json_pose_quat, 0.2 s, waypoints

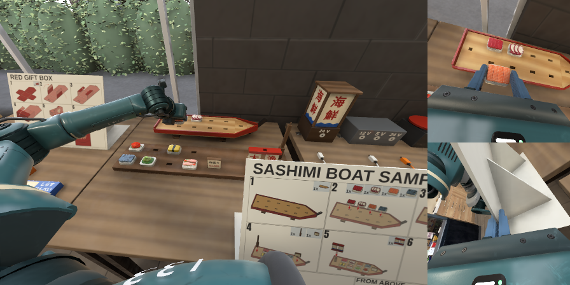R 337 -363 907, -47 77 -44, 83 21 -51, 3. L 583 355 888, 70 18 -70, 25 -97 0, 51. Base. Head 20 40. Camera 110 29 1219, 73 26 -64, 34 -94 0
{"right": {"position": [0.337, -0.363, 0.907], "rotation": [0.518, -0.618, -0.581, -0.110], "gripper": 0.003}, "left": {"position": [0.583, 0.355, 0.888], "rotation": [0.048, -0.913, -0.115, -0.387], "gripper": 0.051}, "base": [0.000, 0.000, 0.000], "head": [0.346, 0.691]}

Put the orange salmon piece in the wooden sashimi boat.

{"right": {"position": [0.336, -0.363, 0.908], "rotation": [0.516, -0.616, -0.585, -0.110], "gripper": 0.000}, "left": {"position": [0.668, 0.300, 0.890], "rotation": [0.048, -0.912, -0.115, -0.390], "gripper": 0.040}, "base": [0.000, 0.000, -0.001], "head": [0.333, 0.686]}
